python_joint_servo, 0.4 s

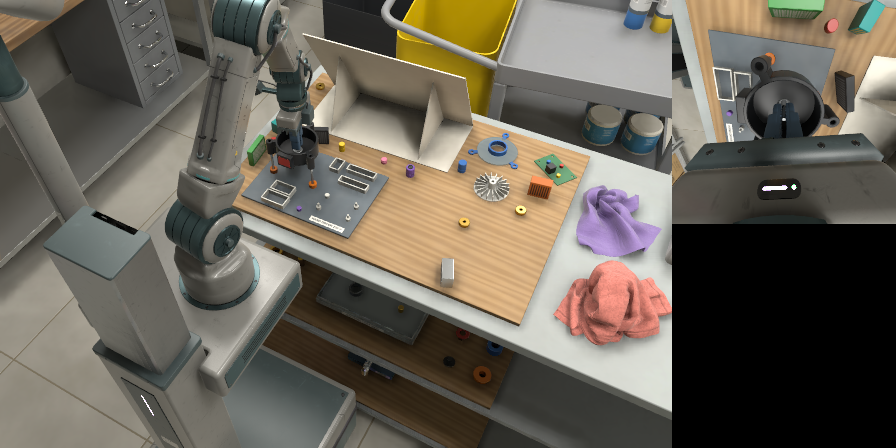R joints 10 25 22 122 -16 36 -80, 471 62 115, 0 0 -100, 98 22 0, 6. Torso joints 524. Base. Camera -474 -606 1180, 55 33 -77, 48 -88 -3
arm.servo_j([0.169, 0.440, 0.377, 2.127, -0.274, 0.622, -1.392])
arm.gripper.move(0.006)
torso.move(0.524)
base.move(0.000, 0.000, 0.000)

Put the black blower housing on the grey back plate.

arm.servo_j([0.130, 0.516, 0.334, 2.143, -0.327, 0.531, -1.344])
arm.gripper.move(0.000)
